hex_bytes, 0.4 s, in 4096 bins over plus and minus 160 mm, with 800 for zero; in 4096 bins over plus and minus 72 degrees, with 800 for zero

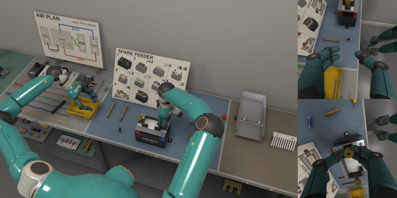R 50 1044 713, 0 100 -1, -52 0 -86, 15, tips 0 -15 146, 12 16 146, -12 17 146. L -314 1009 809, 61 78 -16, -25 0 -97, 37, tips 0 27 145, 12 -27 147, -12 -26 147. Base. Camera 2054, -2 77 64, 100 3 0

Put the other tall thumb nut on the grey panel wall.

8268057FF8017FAD01FF3800800800800800800800800800800800800800800800B54800800800800800800800800800800800800
